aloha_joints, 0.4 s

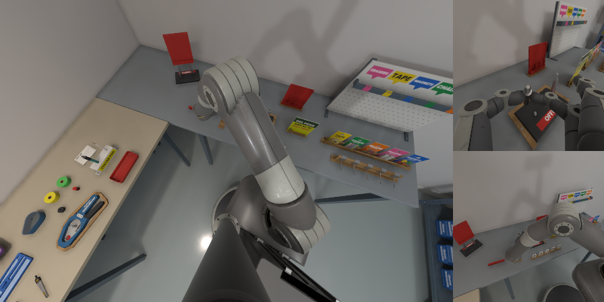R joints -64 53 -2 99 -101 91 -143, 530 345 144, 79 -53 -31, -57 -82 -4, 9, tips 0 -19 158, 30 95 176, 0 13 160, -30 108 170. Torso joints 824. Base. Camera -11 184 817, 31 18 -93, 50 -87 0
[-1.122, 0.928, -0.030, 1.727, -1.766, 1.581, -2.494, 0.06, 0.000, -0.019, 0.158, 0.030, 0.095, 0.176, 0.000, 0.013, 0.160, -0.030, 0.108, 0.170, 0.824, 0.000, 0.000, 0.000]

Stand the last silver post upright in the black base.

[-1.207, 1.084, -0.149, 1.708, -1.885, 1.738, -2.478, 0.00, 0.000, -0.016, 0.156, 0.030, 0.095, 0.177, 0.000, 0.007, 0.157, -0.030, 0.108, 0.170, 0.824, 0.000, 0.000, 0.000]
